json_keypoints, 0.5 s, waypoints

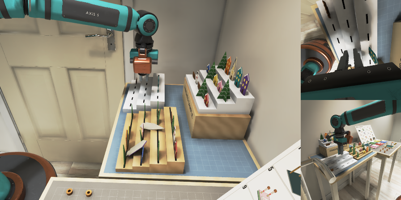R 571 483 108, 0 0 -100, 96 27 0, 16. Camera 837 -243 475, -26 81 -53, 95 32 2
{"arm": {"points": [571.4, 482.5, 227.9, 553.7, 478.2, 107.9, 588.1, 488.0, 107.8]}}

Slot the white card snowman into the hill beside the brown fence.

{"arm": {"points": [690.6, 319.3, 246.6, 673.7, 314.4, 126.5, 708.0, 324.7, 126.7]}}
